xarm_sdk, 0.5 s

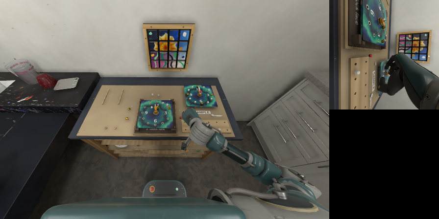R 454 -164 914, 44 -51 -74, 76 65 1, 15, tips 18 26 106, 17 68 108, 6 43 74, -10 40 66, -22 39 60. Base. Head 0 54. Camera 126 -4 1455, 59 0 -81, 0 -100 0
arm.set_servo_cartesian([453.6, -164.2, 914.2, 179.0, 42.3, 129.6])
arm.set_gripper_position(132)
arm.move_thumb(17.5, 25.9, 106.4)
arm.move_index(17.4, 68.3, 108.0)
arm.move_middle(6.4, 43.3, 73.8)
arm.move_ring(-10.2, 40.4, 66.0)
arm.move_little(-21.7, 38.8, 59.6)
base.move(0.0, 0.0, 0.0)
head.move(-0.1, 53.9)

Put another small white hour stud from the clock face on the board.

arm.set_servo_cartesian([439.9, -162.6, 910.4, 177.1, 23.3, 117.3])
arm.move_thumb(17.5, 26.2, 106.7)
arm.move_index(17.4, 68.2, 108.1)
arm.move_middle(6.4, 43.1, 73.7)
arm.move_little(-21.4, 38.7, 59.7)
